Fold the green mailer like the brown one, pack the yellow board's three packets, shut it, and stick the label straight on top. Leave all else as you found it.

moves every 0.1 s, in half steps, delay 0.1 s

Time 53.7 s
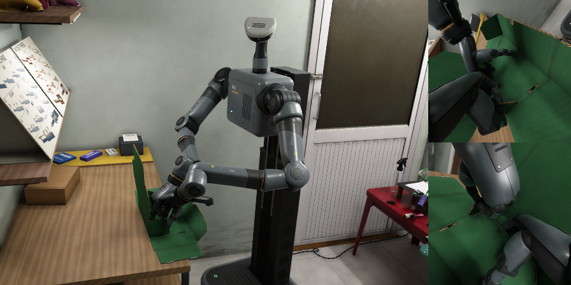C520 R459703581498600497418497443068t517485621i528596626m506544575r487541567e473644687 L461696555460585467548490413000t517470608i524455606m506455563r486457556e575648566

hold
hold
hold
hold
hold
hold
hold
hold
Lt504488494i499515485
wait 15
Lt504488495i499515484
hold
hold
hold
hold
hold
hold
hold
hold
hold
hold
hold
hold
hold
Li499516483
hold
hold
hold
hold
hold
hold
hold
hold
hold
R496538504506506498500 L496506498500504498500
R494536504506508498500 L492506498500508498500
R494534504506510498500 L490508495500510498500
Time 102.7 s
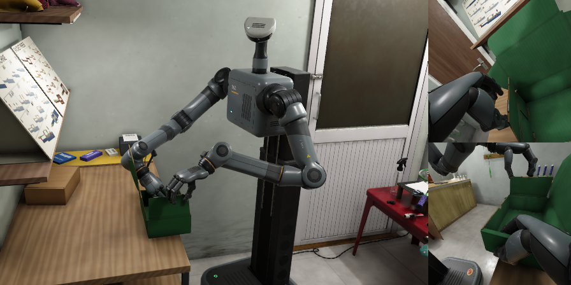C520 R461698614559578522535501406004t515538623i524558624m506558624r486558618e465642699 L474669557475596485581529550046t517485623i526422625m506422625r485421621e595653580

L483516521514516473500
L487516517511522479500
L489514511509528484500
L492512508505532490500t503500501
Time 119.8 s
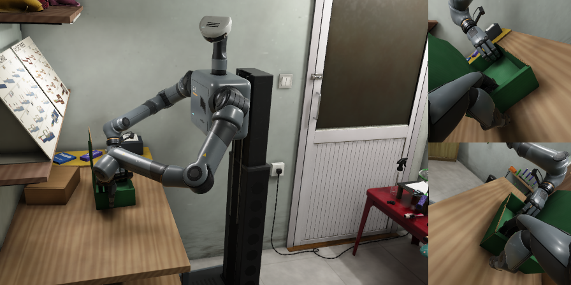C520 R399695662500600500529500404042t516518624i526576624m506576624r485576621e443626751 L403697600500600500532500405041t517482624i526425625m506424625r485424621e492646553

R500412504500504500500t500497500i500503500m500502500r500503500 L502404498500498500500
R493436516500516500500t500491500i501508500m500508500r499508500 L506412496502488502500
R484472529498528500500t500486500i501514500m500513500r499513500 L512434495504476502500
R480492537498536500500t500483500i502517500m500517500r499516500 L516448493506468504500
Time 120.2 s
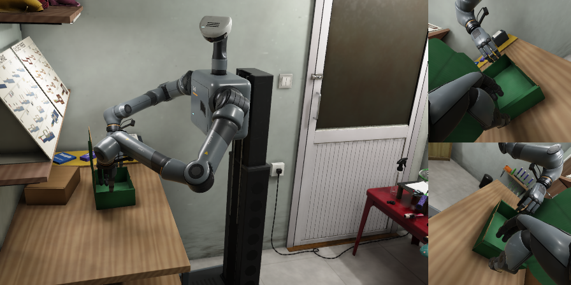C520 R398681664499600500520500402051t516513624i527580625m506581624r484581621e443618755 L403679600499600501538501407041t517482624i526425625m506424625r485424621e493642548

R478498539498538502500t501485500i502517500m500518500r499515500 L518452493506464504500
R478498537498538502500t501483499i502516499m500518500r498518500 L518454495506462504500
R480498537498538502500t501484496i502517496m500518498r498519497 L516454493504462506500
R480498537498538502500t500480493i502517493m500516495r498518494 L516456493504464506500
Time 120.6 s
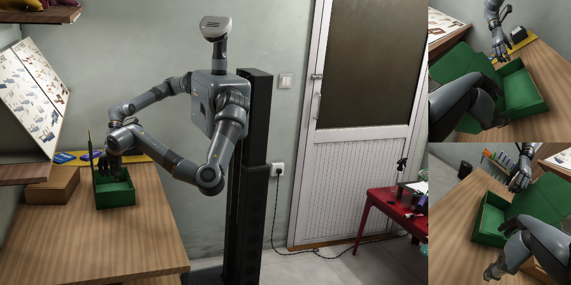C520 R393680672499600499492498400093t517493623i529602624m506603624r482602622e449612761 L407668599494600504561507421041t517482624i526425625m506424625r485424621e502644546

R478498539498538502500t500485493i501513493m500513493r499510495 L518456493506464504500
R478496537498536502500m500508495r499508495 L518456495506462504500
R478498537498536500500 L516454495506462504500
R470500536498538500500 L516454495506464504500
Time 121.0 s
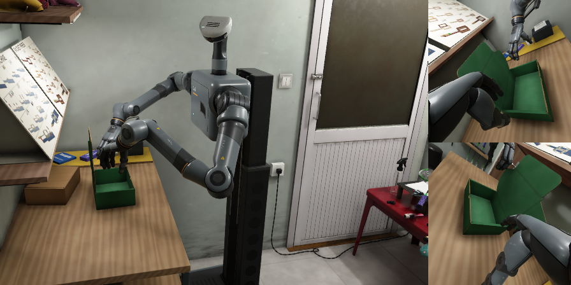C520 R388679680497600498465497406096t517476617i530617617m506618618r481617615e455606765 L411659598489599505580512442041t517482624i526425625m506424625r485424621e510646546

R462504534500538502500 L516456493504464504500
R452506531500538502500 L514456493504462506500
R446510529500538500500 L512456495504462506500
R440510527500538500500 L506456494504464504500
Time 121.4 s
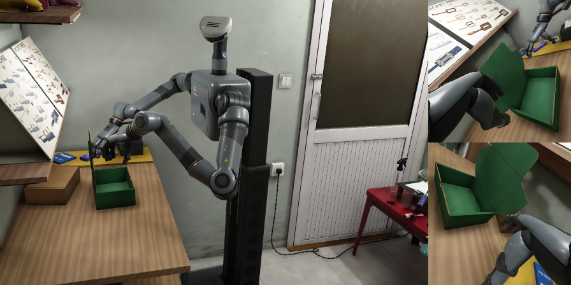C520 R379680687496600498439496421096t517476616i530618617m506619618r481619614e458607766 L414649596482598505593518467041t517482624i526425625m506424625r485424621e514649548

R438510526500538500500 L498454492504464504500t500498500i500501500m500501500r500502500
R438510526500538500500 L488454491502464504500i500502500m500502500
R438512526500538500500 L482454493500464504500t500496500i500503500m500503500r500502500
R440512527500538500500 L476452493500462504500t500496499m500501499r500503500
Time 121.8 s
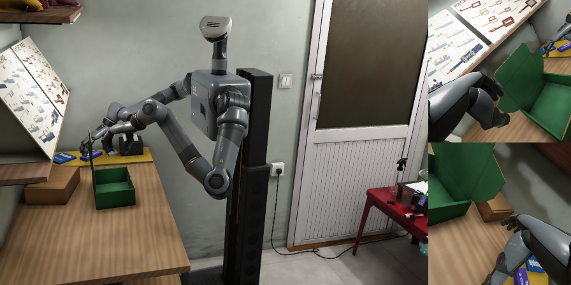C520 R366683693497600499419497441096t517476616i530618617m506619618r481619614e457617763 L413639595478598502597522493038t517481624i526426625m506426625r485426621e509650551

R440510527500538502500 L472454492500464504500t501491498i500505499m500503499r500505500
R440510529500538502500 L474462492500470504500t500499500i500501500m500501500
R440510529500538500500 L482472495500478502500t500494499i500504499m500502500
R440510527500536500500 L492484496498488502500t500502501i500501500
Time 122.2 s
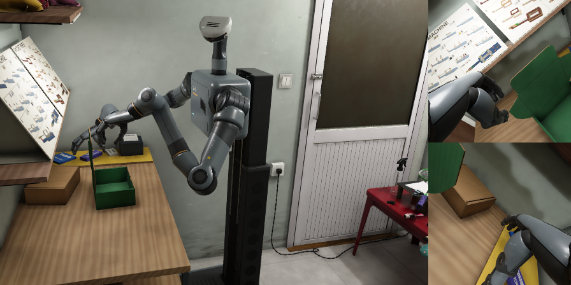C520 R353685699497600499406497466096t517476616i530618617m506619618r481619614e454627757 L407629593475597496595525518030t517475623i526429625m506428624r485430621e496648554

R440510525500536502500 Lt500498500i500502500
R440510527500538502500 L500500498500500500500t501491498i500505499m500503499
R438508526500538500500 Lt500499500i500499500m500500501
R438510526500538500500 Lt500494499i500503500m500502500
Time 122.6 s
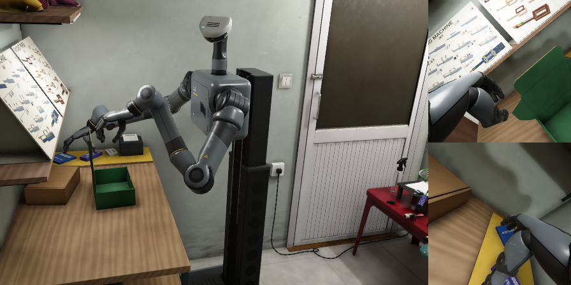C520 R340688705497600500400497494096t517476616i530618617m506619618r481619614e447634748 L407628592475597495594526521022t517470622i525433624m506430624r485431621e493647555

R440510527500538500500 Lt499506502i500498501
R440510527502538500500 Lm500501500
R438510528502538500500 Lt500506501
R438510528500538502500 Li500499500
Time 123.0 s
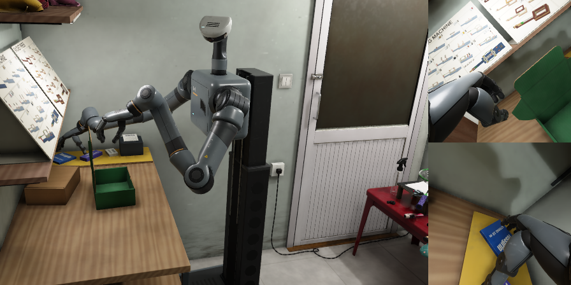C520 R326690711498600501403498522096t517476616i530618617m506619618r481619614e438637737 L407628593475597495594526521026t517474624i525432625m506431624r485431621e493647555

R440510527500538502500
R440510527500538500500
R442510527500534500500
R465504516500522500500 L500500500
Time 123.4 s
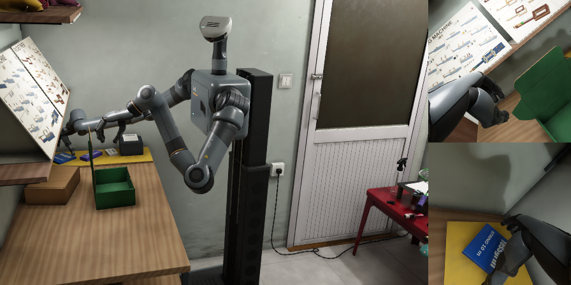C520 R313693716499600501413498549096t517476616i530618617m506619618r481619614e426635722 L407628593475597495594526521028t517476624i526431625m506431625r485431621e493647555

R488500505
hold
hold
hold
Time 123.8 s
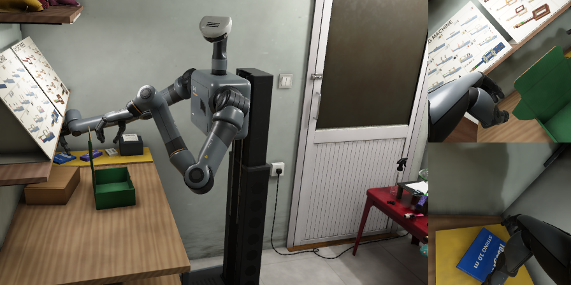C520 R310693718499600501416498554096t517476616i530618617m506619618r481619614e421631715 L407628592475597495594526521028t517476624i526431625m506431625r485431621e493647555

hold
R499510486
R498522474t500503501i500496502m500497502r500497502
R497532478t500505502i499494503m500495503r501495503
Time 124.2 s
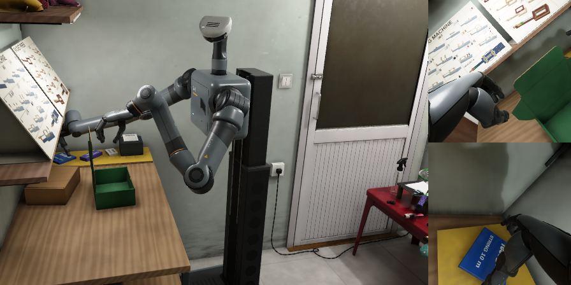C520 R310695716498600501416498554096t517476616i530618617m506619618r481619614e421631714 L407628593475597495594526520028t517476624i526431625m506431625r485431621e493647555

R498534492i499495503m500495503r501495503
R500524500t500504502i500496502m500495503r501495503
R500510500i500497502m500495503r500496503
Ri500497502m500495503r500496503
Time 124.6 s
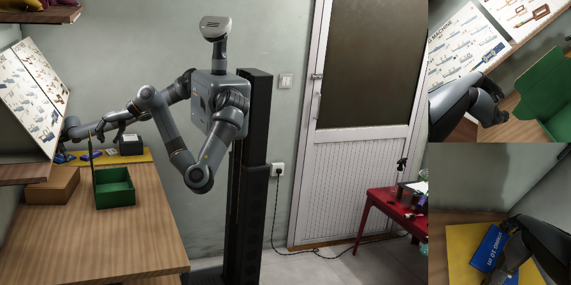C520 R310700714498600501416498554096t517481618i530612620m506613621r481613618e419631708 L407628592475597495594526521028t517476624i526431625m506431625r485431621e493647555

Ri500497502m500495503r500495503
Rt499503502i500496502m500495501r501494502
Rt499504502i500496502m500495501r501494501
Rt500505502i500496502m500495500r500495500
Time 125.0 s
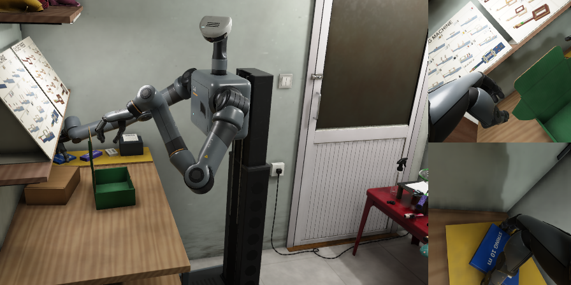C520 R310700714498600501416498554096t517483620i529608622m506607624r482607621e419631708 L407628592475597495594526521028t517476624i526431625m506431625r485431621e493647555

Rt500505502m500494500r500495500
Rt501500500i500497501m500499500r500501500
Rr500501500
Rt500501500i500502499m500499500r500499500
Rt499507502i500501500m500496500r500499500
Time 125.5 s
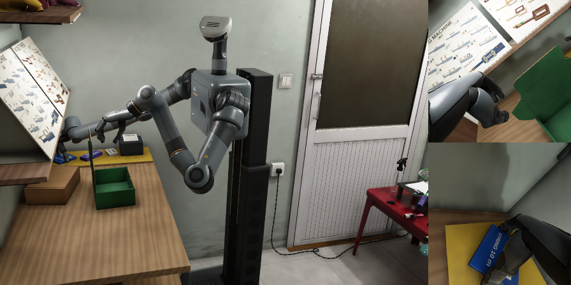C520 R310700714498600501416498554096t517484620i529604624m506604624r482605621e419631708 L407628593475597495594526521028t517476624i526431625m506431625r485431621e493647555

Rt499512504i500497501m500495501r500498501
Rt499515504i500494502m500494501r500497501
hold
Rt500515504i500494502m500492501r500498500
hold
